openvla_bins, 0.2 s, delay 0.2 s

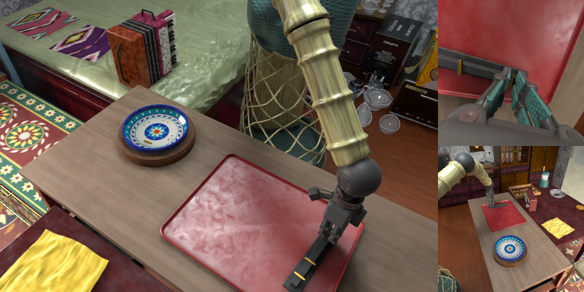R 290 220 866, 0 68 73, 66 -54 51, 14. Camera 829, 1 -68 -73

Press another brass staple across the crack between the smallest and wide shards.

128 128 128 128 128 128 2
